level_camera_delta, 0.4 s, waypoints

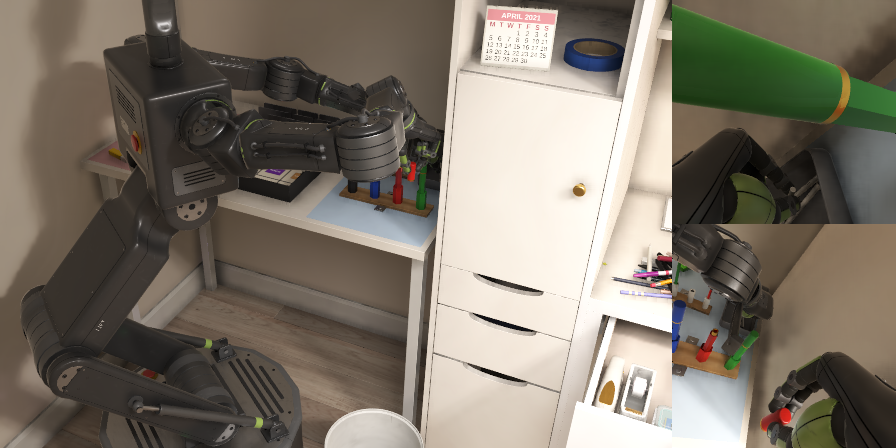R 157 807 1454, -1 100 0, 72 1 69, 6, tips 15 36 124, 24 57 125, 6 57 125, -10 43 56, -22 42 51. L 262 965 1723, 7 86 51, -99 0 13, 0, tips 15 -39 125, 16 -55 126, 7 -44 67, -10 -41 59, -21 -40 54. Base. Camera 1006, 0 55 84, 100 0 0

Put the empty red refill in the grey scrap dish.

R500499500500500500494t501514495i498493497m500491496r500500500l501499501 L500514496500500500501t500494498i501508498m500500501r499500500l500500500 B499500500
